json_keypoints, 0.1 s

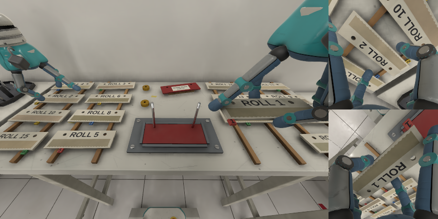R 286 -160 122, 0 0 -100, 100 2 0, 42, tips 0 -28 123, 83 0 119, 0 27 123, -83 0 119. L 449 356 46, 0 0 -100, -100 0 0, 56, tips 0 35 123, 90 0 114, 0 -35 123, -90 0 114. Base. Head 0 43. Camera 159 0 234, 73 0 -68, 0 -100 0
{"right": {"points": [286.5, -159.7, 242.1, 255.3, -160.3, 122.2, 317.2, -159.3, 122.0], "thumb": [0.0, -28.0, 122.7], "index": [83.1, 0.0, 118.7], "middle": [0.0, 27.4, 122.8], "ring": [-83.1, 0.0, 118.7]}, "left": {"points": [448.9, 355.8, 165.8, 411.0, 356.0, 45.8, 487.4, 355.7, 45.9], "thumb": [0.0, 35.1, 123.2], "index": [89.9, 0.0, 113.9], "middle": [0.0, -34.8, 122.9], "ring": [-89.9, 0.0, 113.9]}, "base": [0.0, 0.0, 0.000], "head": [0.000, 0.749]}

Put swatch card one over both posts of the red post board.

{"right": {"points": [285.3, -103.9, 243.8, 261.5, -103.9, 123.8, 308.9, -103.5, 123.8], "thumb": [0.0, -23.1, 121.0], "index": [86.5, 0.0, 115.7], "middle": [0.0, 19.8, 120.1], "ring": [-86.5, 0.0, 115.7]}, "left": {"points": [449.3, 356.0, 165.5, 411.0, 356.1, 45.4, 488.0, 355.9, 45.6], "thumb": [0.0, 34.9, 123.2], "index": [93.9, 0.0, 110.3], "middle": [0.0, -35.4, 123.6], "ring": [-93.9, 0.0, 110.3]}, "base": [0.1, 0.0, 0.000], "head": [0.001, 0.749]}
